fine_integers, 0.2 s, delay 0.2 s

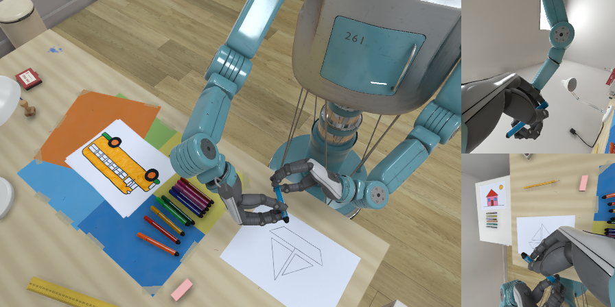R 562 -72 222, -39 88 -28, 41 -10 -91, 6, tips 15 35 125, 21 55 126, 3 56 126. L 486 -97 195, 54 -81 -23, 15 37 -92, 11, tips 15 -32 125, 21 -58 125, 4 -58 125. Camera 850 -40 875, -49 -23 -84, -40 92 -2
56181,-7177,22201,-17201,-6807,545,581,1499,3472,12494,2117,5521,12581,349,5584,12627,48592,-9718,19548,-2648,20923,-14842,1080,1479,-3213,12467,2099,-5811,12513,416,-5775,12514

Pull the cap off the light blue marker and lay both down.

56189,-7166,22202,-17199,-6809,543,0,1602,4299,12232,2083,5061,12430,379,5204,12465,48586,-9694,19555,-2650,20903,-14860,0,1688,-5404,11747,2002,-4501,12092,411,-5296,12241
